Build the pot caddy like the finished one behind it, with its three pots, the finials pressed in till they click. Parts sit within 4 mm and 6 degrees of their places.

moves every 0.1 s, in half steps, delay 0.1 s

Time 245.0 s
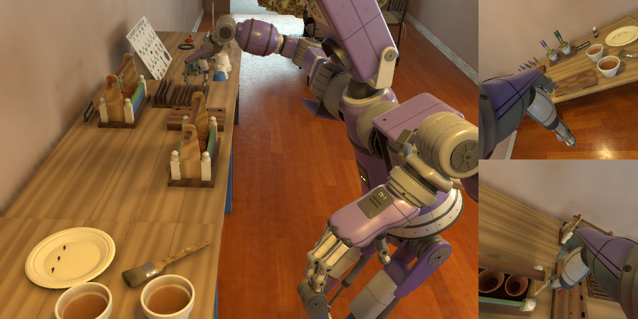C532 R464649629499600493405501531024t515520624i515576626m506543574r490540566e560618618 L541613369500600500596500527096t515512623i521394624m504394625r487393622e631596382

R485560591495534503500t501507499i501491499m500500498r500500499
R482570582496534505500t500501500i500496500m500501500r500501500e475502496
R477580568494536506500t500503500m500500501r500500501e468506495
R474588559494536506500t500502500i500497500m500500501r500500501e462496494
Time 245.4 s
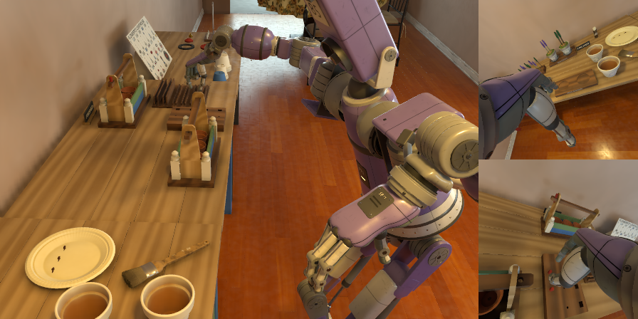C532 R461661647494599489415501553016t515525624i516568625m506544573r490540566e557617618 L541613369500600500596500527096t515512623i521394624m504394625r487393622e631596382

R469596547494536506500t501512498i501488497m500500498r500500498e448492490
R468598537495536507500t500501500i500498499m500501500r500500499
R469594527497532506500i499503501m500500501
R478582517498526505500r500500501
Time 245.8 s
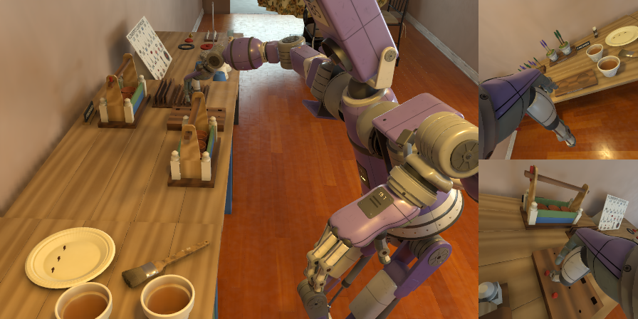C532 R454680656487598486431501573008t516530623i516562624m506544573r490540565e546616616 L541613369500600500596500527096t515512623i521394624m504394625r487393622e631596382

R485562511500518504500i499504501
R494542506
R498522501
R500508500500500500500
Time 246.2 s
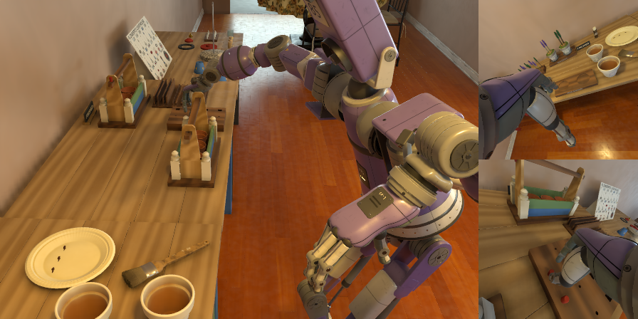C532 R452692658484598488439500579014t515526624i515567626m506544575r490540566e537616613 L541613369500600500596500527096t515512623i521394624m504394625r487393622e631596382

R499502498
hold
R499504498
R499516498
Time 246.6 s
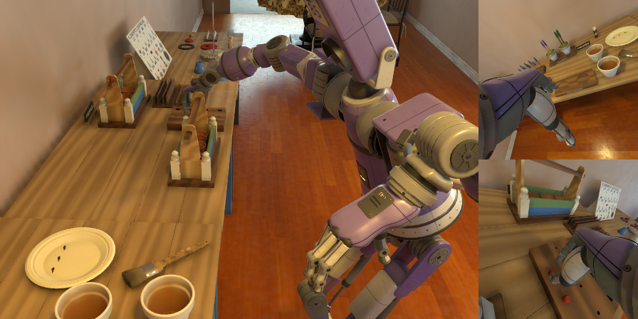C532 R452692658484598487439500579015t515526624i515568626m506544575r490540566e536616613 L541613369500600500596500527096t515512623i521394624m504394625r487393622e631596382

R499528498
R499530498
R500526500
R500516500
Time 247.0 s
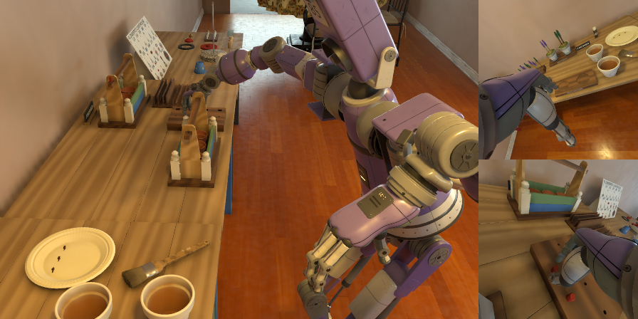C532 R452697658484598487439500579015t515526624i515568626m506544575r490540566e533617612 L541613369500600500596500527096t515512623i521394624m504394625r487393622e631596382

hold
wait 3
Rt500502500i500496500
Rt500504500i500494500
Rt500504500i500494500
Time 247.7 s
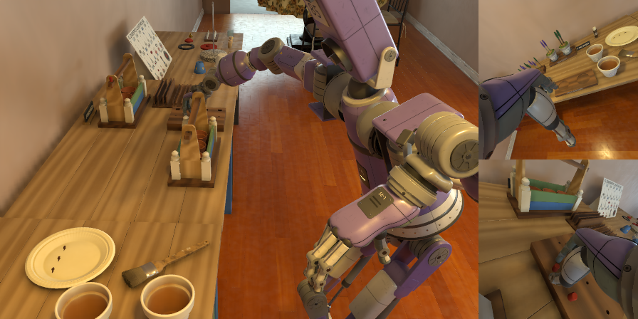C532 R452699658484598488439500579014t515526624i515567626m506544575r490540566e532617611 L541613369500600500596500527096t515512623i521394624m504394625r487393622e631596382

Rt500504500i501494500
Rt500503500i501494500
Rt500503500i501494500
Rt500504500i501494500
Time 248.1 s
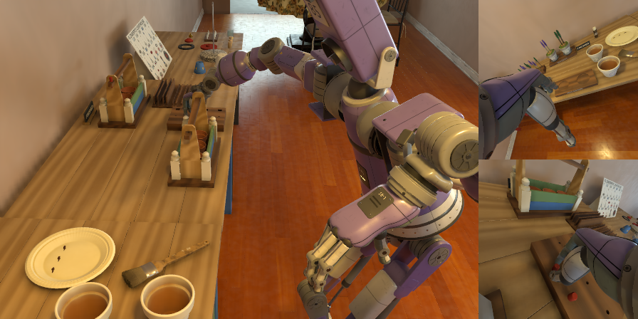C532 R452699658484598488439500579005t515531624i516560626m506543575r490540566e532617611 L541613369500600500596500527096t515512623i521394624m504394625r487393622e631596382

Ri500498499
R500502500t500501500i500496499
Rt500505498i501491497m500500499r500500499
Rt500510497i502487496m500500497r500500497
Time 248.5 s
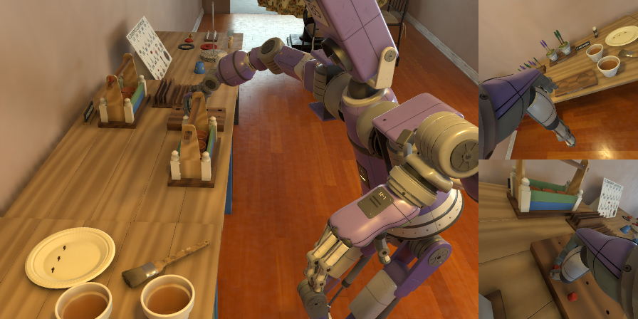C532 R452699658484598487439500579003t515533625i516557626m506543575r490540566e532618611 L541613369500600500596500527096t515512623i521394624m504394625r487393622e631596382

Rt501512496i503485494
Rm500500497r500500497
Ri502486495m500500497r500500497
Rm500500497
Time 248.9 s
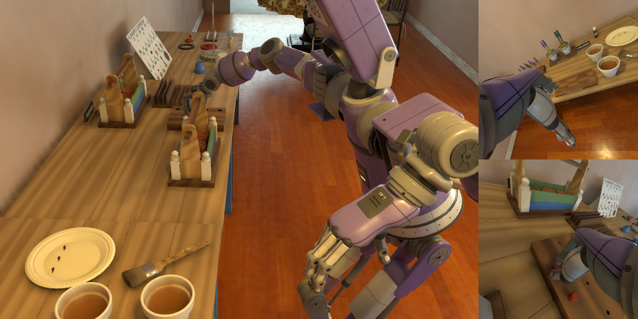C532 R451699658484598488439500579001t515533624i517555626m506544572r490540563e532618611 L541613369500600500596500527096t515512623i521394624m504394625r487393622e631596382

Rm500500497r500500497
hold
R500496500m500500497r500501497
R500482500
